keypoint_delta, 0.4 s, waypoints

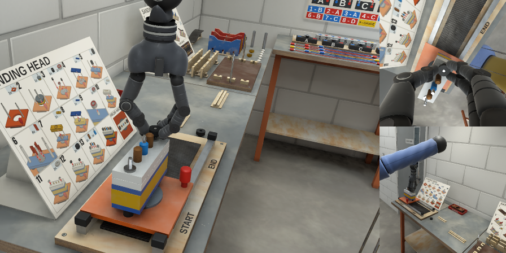R -38 336 667, 0 100 -1, 99 0 12, 15, tips 0 -20 176, 15 17 176, -15 19 177. Base. Camera 521, 4 44 90, 99 -10 0

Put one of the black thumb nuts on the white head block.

R501499501518500515484500488t500517493i500489496m500488496 B500500500
